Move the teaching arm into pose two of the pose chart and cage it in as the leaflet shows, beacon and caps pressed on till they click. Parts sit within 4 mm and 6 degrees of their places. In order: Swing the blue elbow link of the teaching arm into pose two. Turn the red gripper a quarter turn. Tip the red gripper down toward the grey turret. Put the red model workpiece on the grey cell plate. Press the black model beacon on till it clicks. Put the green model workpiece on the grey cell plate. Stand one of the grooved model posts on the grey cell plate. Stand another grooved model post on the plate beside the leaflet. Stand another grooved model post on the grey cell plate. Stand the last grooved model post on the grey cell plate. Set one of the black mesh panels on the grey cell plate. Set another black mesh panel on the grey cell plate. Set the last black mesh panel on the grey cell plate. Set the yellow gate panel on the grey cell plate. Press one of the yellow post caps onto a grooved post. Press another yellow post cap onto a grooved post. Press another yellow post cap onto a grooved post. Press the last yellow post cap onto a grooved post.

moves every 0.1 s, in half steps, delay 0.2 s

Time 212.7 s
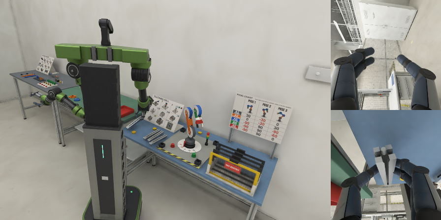C524 R445743727481594473582500442023t500480644i512519646m488521647e466668648 L243662631403507524507600498050t500534646i512467646m488468646e371679599

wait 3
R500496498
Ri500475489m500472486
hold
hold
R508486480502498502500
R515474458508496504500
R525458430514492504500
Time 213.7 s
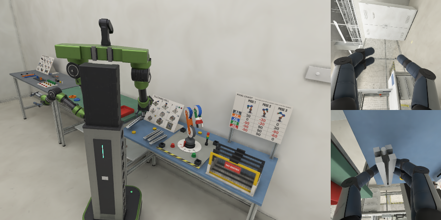C524 R445742727481594473582500442023t500480644i512519646m488521647e466669647 L243662631403507524507600498050t500534646i512467646m488468646e371679599

R533448408518490502500
R537440393520490502500
R538438385522490500500
R538438385524492498500
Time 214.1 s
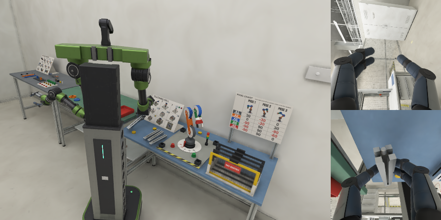C524 R449736717481596480584506446023t500480644i512519646m488521647e466676630 L243662631403507524507600498050t500534646i512467646m488468646e371679599

R538438385524494496500
R534438386524496496500
R532440390522496496500
R527446406518498498500t500529486m500471486
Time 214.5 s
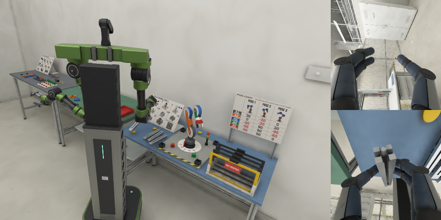C524 R455727699483598493586511451023t500480644i512519646m488521646e464681607 L243662631403507524507600498050t500534646i512467646m488468646e371679599

R521458426514498498500
R513472454
hold
hold
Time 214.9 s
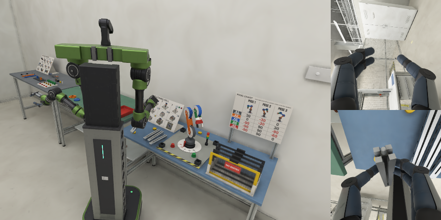C524 R459719685485599504587515453023t500480644i512518646m488521646e460680592 L243662631403507524507600498050t500534646i512467646m488468646e371679599

hold
hold
hold
hold
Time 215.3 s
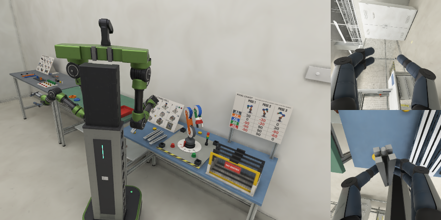C524 R460718683485599504587515453023t500480644i512518646m488521646e460680591 L243662631403507524507600498050t500534646i512467646m488468646e371679599

hold
R500500498
hold
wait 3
B499497493
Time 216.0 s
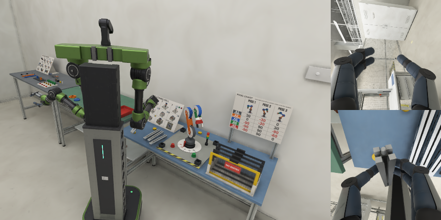C524 R460718683485599504587515453023t500480644i512518646m488521646e460680591 L243662631403507524507600498050t500534646i512467646m488468646e371679599

B497491481
B495485468
B493479456
R508500495 B492474445
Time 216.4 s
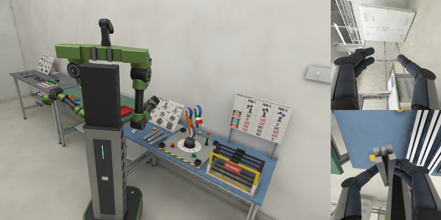C524 R468718679486599505585515449023t500480644i512518646m488521646e464680587 L248662639405508529507600498050t500534646i512467646m488468646e375679600

B490470436
Rt500529487m500470485 B489468431
B488467427
B488466426
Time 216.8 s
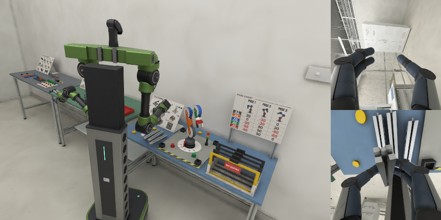C524 R498718661486599507573515434023t500480644i512518646m488521646e476680571 L275662662412507547506600496050t500534646i512467646m488468646e391679601

B488467427
B488469432
B490472438
B492475447
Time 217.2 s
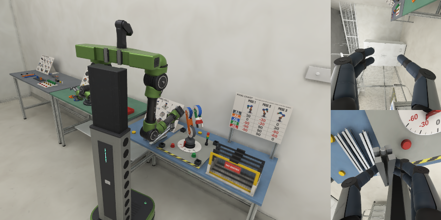C524 R527718633488599510557515419023t500479644i512518646m488520646e486680550 L310662683424507565505600495050t500534646i512467646m488468646e410679598

B494480458
B495486470
B497493483
hold
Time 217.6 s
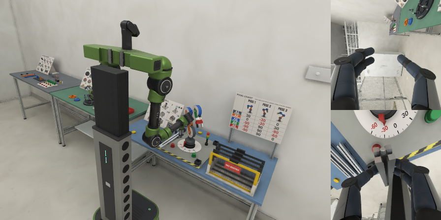C524 R542718613490599512546516413023t500479644i512518646m488520646e490680537 L334661691433507574504600495050t500534646i512467646m488468646e420679594

hold
hold
R500498497500500500500
R502498496
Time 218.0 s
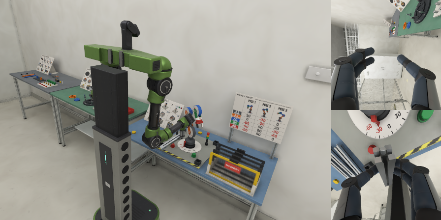C524 R542718612490599512545515412023t500479644i512518646m488520646e490680536 L334662693434507575505600494050t500534646i512467646m488468646e421679593

hold
hold
hold
hold
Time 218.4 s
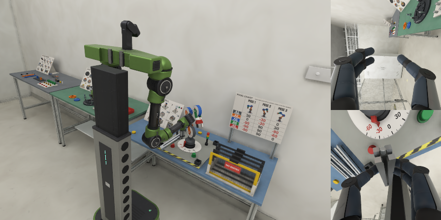C524 R542718611490599512545515412023t500479644i512518646m488520646e490680536 L335662692434507575505600494050t500534646i512467646m488468646e421679593

R516486481509498491500
R538474463516494481500
R565460443523494471500
R587450436526494464500
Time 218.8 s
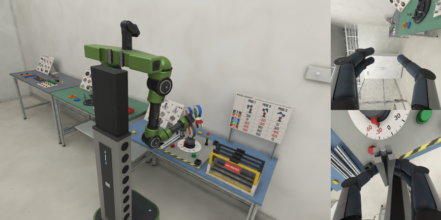C524 R544717610494599515547516413023t500479644i512518646m488520646e488680535 L335662692434507575505600494050t500534646i512467646m488468646e421679593

R603446431525498463500
R614446436522500462500
R622450440517502466500
R629454447516504467500i500476490m500470484
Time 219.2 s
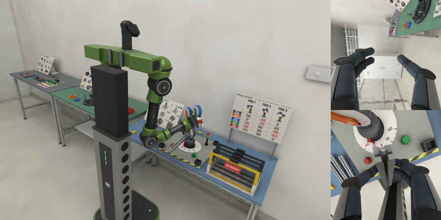C524 R560709600513595529552519417023t500479644i512518646m488520646e484680537 L334662692434507575505600494050t500534646i512467646m488468646e421679593

R633458459512502469500
R638462473513502471500
R639468494513498471500
R638472514515496472500
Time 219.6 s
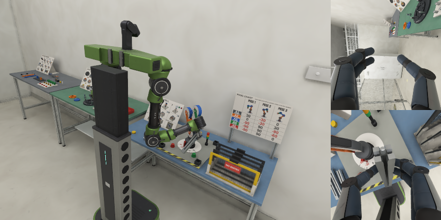C524 R581702593529588537554516418023t500479644i512518646m488520646e493681542 L335662692434507575505600494050t500534646i512467646m488468646e421679593

R631478542515494472500
R623480565515492472500
R610484586515490472500
R600486598516490471500
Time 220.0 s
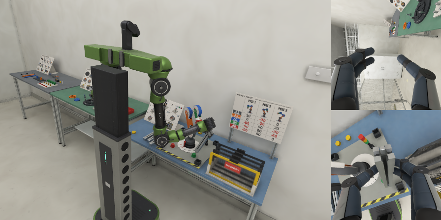C524 R603699598541580544559514420023t500479644i512518646m488520646e509680544 L335662692434507575505600494050t500534646i512467646m488468646e421679593

R587490612515490472500
R578492619513490471500
R569496628512492469500
R561498631512492469500
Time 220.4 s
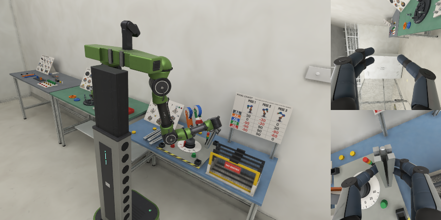C524 R619697615549569553565511425023t500479644i512518646m488520646e521678549 L335662692434507575505600494050t500534646i512467646m488468646e421679593

R554504634510494469500
R547508631508496467500
R537518611505496469500
R526524585503498476500
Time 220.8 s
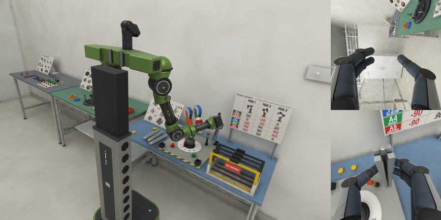C524 R629698636558557558569504428023t500479644i512518646m488520646e530674556 L335662692434507575505600494050t500534646i512467646m488468646e421679593

R514522551501498484500
hold
hold
hold
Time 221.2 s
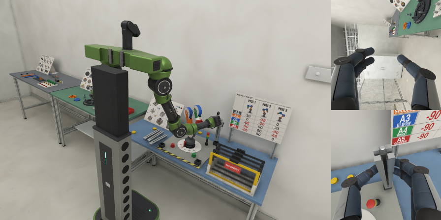C524 R633701646563550559570497429023t500479644i512518646m488520646e534672561 L335662692434507575505600494050t500534646i512467646m488468646e421679593

hold
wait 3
R497496500
hold
R497494500
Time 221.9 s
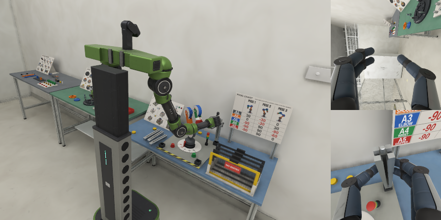C524 R633701647563550560570497429023t500479644i512518646m488520646e534672561 L335662692434507575505600494050t500534646i512467646m488468646e421679593

hold
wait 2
R498506497504498499500
R498514494
R500520493504498499500
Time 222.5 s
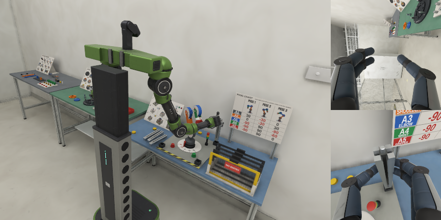C524 R633701647563550560570497429023t500479644i512518646m488520646e534672561 L335662692434507575505600494050t500534646i512467646m488468646e421679593

R499520496
R498518497
R497516500500498500500
R497514500
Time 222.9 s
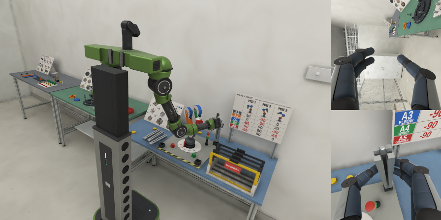C524 R633704646562549561571498429023t500479644i512518646m488520646e534672561 L335662692434507575505600494050t500534646i512467646m488468646e421679593

R499512498
R499508498
hold
hold
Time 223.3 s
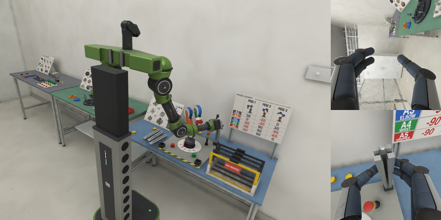C524 R633707646562549562571498430023t500479644i512518646m488520646e535671561 L335662692434507575505600494050t500534646i512467646m488468646e421679593

hold
hold
R496506498
R496514498
R497522500
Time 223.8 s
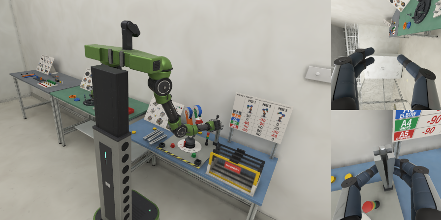C524 R633708646562549562571498430023t500479644i512518646m488520646e535671561 L335662692434507575505600494050t500534646i512467646m488468646e421679593

R499524498
R499524498
R499520498
R499514498
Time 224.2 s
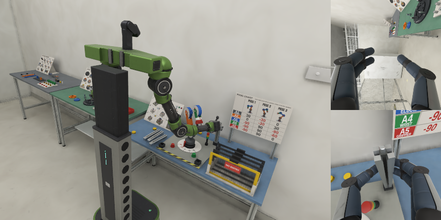C524 R633711646562549562571498430023t500479644i512518646m488520646e535671561 L335662692434507575505600494050t500534646i512467646m488468646e421679593

hold
R496504498
hold
hold
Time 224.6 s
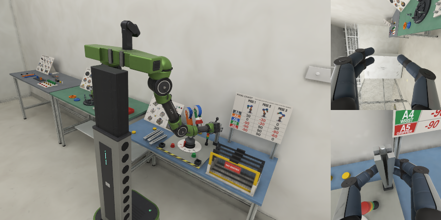C524 R634713646562548562571498430023t500479644i512518646m488520646e535671561 L334662692434507575505600494050t500534646i512467646m488468646e421679593

R497502500
R499500498t500523491i500482493m500477489
Rt500508498i500494498m500492497
Rt500499500i500501500m500501500
Rt500498500i500502500m500502500
Rt500497500i500503500m500503500
R497498500t500497500i500503500m500503500
Ri500503500
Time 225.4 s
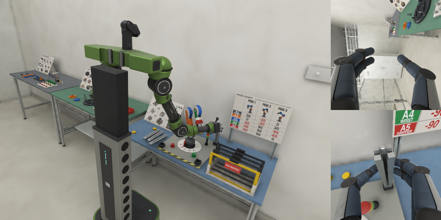C524 R634713646562549562571498430028t500476645i512520646m488522646e535671561 L335662692434507575505600494050t500534646i512467646m488468646e421679593

Ri500504500m500502500
R495496496t500497500i500506500m500504500
R483486483t500496500i500506500m500505500
R470476465
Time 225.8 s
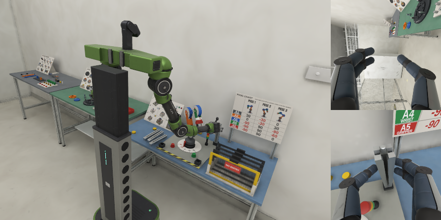C524 R633713646562549562571498430034t500474645i512525646m488525646e535671561 L335662692434507575505600494050t500534646i512467646m488468646e421679593

R457466437503502500500
R450464410504504502500i500500501
R455476385506506505500t500506499i500495499m500496499
R457492368509508509500t500501500i500499500m500498500
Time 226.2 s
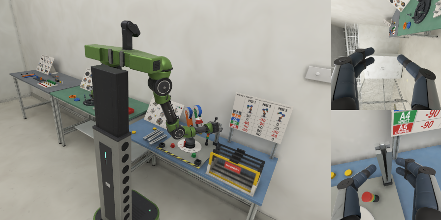C524 R628709638562549561571499429042t500470645i512529646m488529646e527675556 L335662692434507575505600494050t500534646i512467646m488468646e421679593

R454506363513508511500t500508498i500493498m500494499
R439514367514506512500t500498501i500501500m500500501
R416516386513502515500
R390516409512498516500i500503501
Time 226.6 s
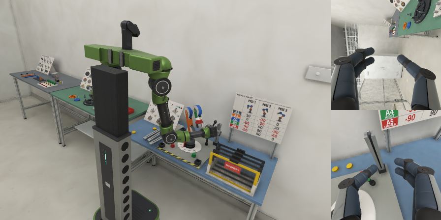C524 R620709618562549562568507427033t500475644i512524646m488525645e515679547 L335662692434507575505600494050t500534646i512467646m488468646e421679593

R371516440510492517500
R359516468507488520500
R354516496503484522500
R354518516499480523500
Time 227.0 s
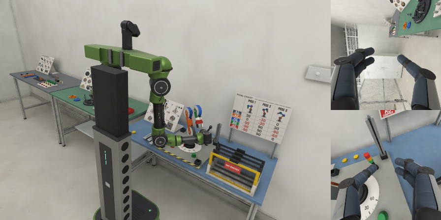C524 R602712606555550566569517429039t500471645i512527646m488527646e498681543 L335662692434507575505600494050t500534646i512467646m488468646e421679593

R354518530495478523500
R357520538490476524500
R358522542486474525500
R361524543483472524500
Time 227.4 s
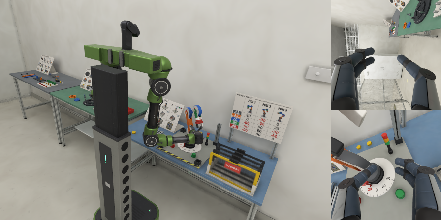C524 R578715610541558570573525437039t500471645i512527646m488527646e485680539 L335662692434507575505600494050t500534646i512467646m488468646e421679593

R361526543477472523500
R361530543473472521500
R361534543468472520500
R363536542464474521500
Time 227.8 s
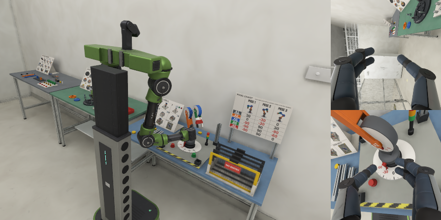C524 R556719618523570568579528445039t500471645i512527646m488527646e479678534 L334662692434507575505600494050t500534646i512467646m488468646e421679593

R365540545457476519500
R368542553452480515500
R378544570451488510500
R391542588450496506500
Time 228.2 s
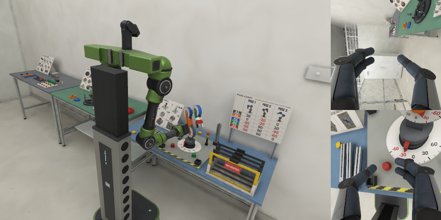C524 R534726625507585552583524449039t500471645i512527646m488527646e482678528 L334662692434507575505600494050t500534646i512467646m488468646e421679593

R409538610454506504500
R427532628456516504500
R444528641460522506500
R455526643461524508500
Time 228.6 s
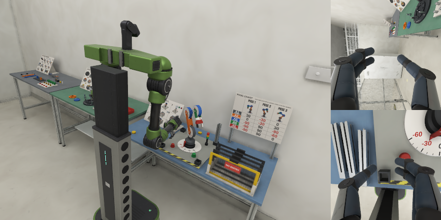C524 R519733640504596527582512444039t500471645i512527646m488527646e495681536 L334662692434507575505600494050t500534646i512467646m488468646e421679593

R457528619464516508500
R457528585467508509500
R467520546477502506500
hold
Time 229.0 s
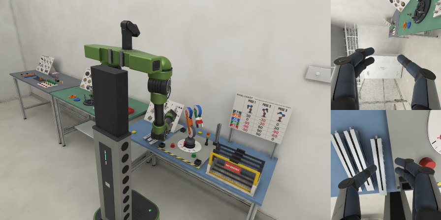C524 R512738659502600506575503434039t500471645i512527646m488527646e503679561 L335662693434507575505600494050t500534646i512467646m488468646e421679593

R491502504494500502500
hold
hold
hold
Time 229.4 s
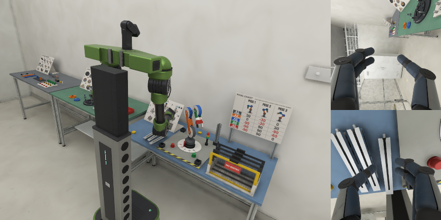C524 R509740662500600500575500434039t500471645i512527646m488527646e503678566 L334662692434507575505600494050t500534646i512467646m488468646e421679593

R503522500
R504544499
R504562499
R503564498
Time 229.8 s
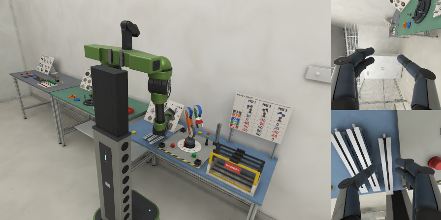C524 R509743662500600499575500434039t500471645i512527646m488527646e504677567 L334662692434507575505600494050t500534646i512467646m488468646e421679593

R502560499502500499500
R502552499
R500536497
hold
